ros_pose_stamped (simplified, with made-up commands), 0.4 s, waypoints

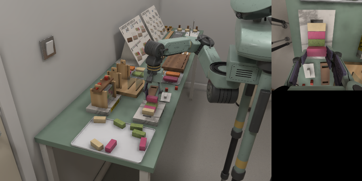R 538 -31 81, 0 0 -100, 100 -1 0, 55. Base. Camera 287 972 694, 28 -83 -49, -95 -32 0
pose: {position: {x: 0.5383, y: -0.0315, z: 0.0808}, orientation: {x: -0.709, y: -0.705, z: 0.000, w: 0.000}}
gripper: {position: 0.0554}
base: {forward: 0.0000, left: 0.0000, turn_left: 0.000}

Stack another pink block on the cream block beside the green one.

pose: {position: {x: 0.5382, y: -0.0344, z: 0.0741}, orientation: {x: -0.711, y: -0.703, z: 0.003, w: 0.001}}
gripper: {position: 0.0535}
base: {forward: 0.0000, left: -0.0002, turn_left: 0.000}
